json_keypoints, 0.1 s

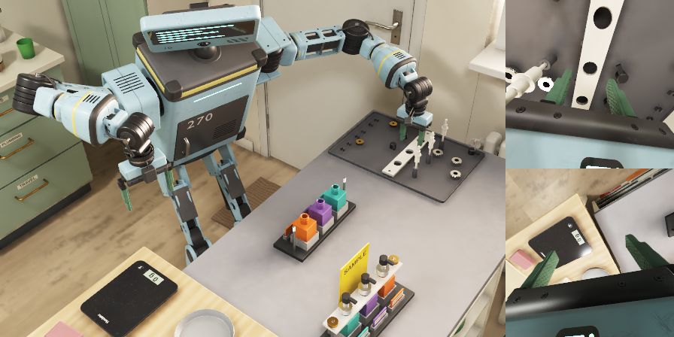R 403 -362 324, 0 0 -100, 0 100 0, 110. L 414 606 69, 0 0 -100, -96 -27 0, 56. Base. Camera 1574 -738 1362, -67 40 -63, 55 83 -6
{"right": {"points": [402.3, -361.9, 444.1, 402.5, -427.0, 324.1, 402.6, -297.0, 324.0]}, "left": {"points": [413.8, 605.5, 189.4, 377.2, 595.1, 69.4, 450.7, 616.0, 69.5]}, "base": [0.0, 0.0, 0.000]}

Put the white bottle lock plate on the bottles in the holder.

{"right": {"points": [402.3, -361.9, 444.1, 402.5, -427.0, 324.1, 402.6, -297.0, 324.1]}, "left": {"points": [413.6, 605.0, 182.4, 377.1, 594.7, 62.4, 450.5, 615.6, 62.5]}, "base": [-0.1, 0.1, 0.000]}
